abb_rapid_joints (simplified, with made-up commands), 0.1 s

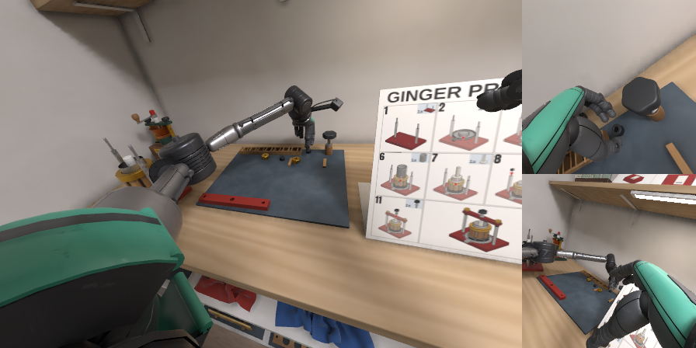R joints 92 62 -48 133 110 -43 20, 375 1 272, -4 64 -77, 49 68 54, 96, tips 15 -12 123, 21 106 124, 4 106 125, -13 107 122, -28 104 102. L joints 95 54 -73 72 56 -71 46, 692 403 41, 0 0 -100, -90 -44 0, 32, tips 15 -24 124, 24 -70 125, 6 -70 125, -10 -40 66, -21 -39 59. Torso joints 159. Base. Head 46 26. Camera 170 66 366, 51 64 -57, 70 -70 -17
T_ROB_R: MoveAbsJ [91.6,62.1,-47.6,133.0,109.8,-43.3,20.0], v10, fine, tool0;
T_ROB_R: g_MoveTo 96.0;
T_ROB_R: Set_thumb [14.9,-12.0,123.1];
T_ROB_R: Set_index [21.1,105.7,124.2];
T_ROB_R: Set_middle [4.0,106.3,125.3];
T_ROB_R: Set_ring [-12.5,106.7,121.6];
T_ROB_R: Set_little [-28.2,104.4,102.2];
T_ROB_L: MoveAbsJ [95.1,53.8,-73.3,72.5,56.1,-71.2,46.1], v10, fine, tool0;
T_ROB_L: g_MoveTo 31.6;
T_ROB_L: Set_thumb [14.7,-23.6,124.2];
T_ROB_L: Set_index [23.8,-70.2,124.9];
T_ROB_L: Set_middle [6.4,-70.3,124.9];
T_ROB_L: Set_ring [-9.8,-40.1,65.8];
T_ROB_L: Set_little [-21.3,-39.1,59.1];
Set_torso [159.3];
Set_base [0.0,0.0,0.0];
Set_head [45.8,25.9];

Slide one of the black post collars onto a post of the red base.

T_ROB_L: MoveAbsJ [95.2,54.6,-75.4,73.0,56.9,-69.2,47.2], v100, fine, tool0;
T_ROB_L: Set_index [23.8,-70.1,125.0];
T_ROB_L: Set_middle [6.4,-69.9,124.9];
T_ROB_L: Set_ring [-9.8,-40.1,65.9];
T_ROB_L: Set_little [-21.1,-39.1,59.1];
Set_head [45.6,25.8];
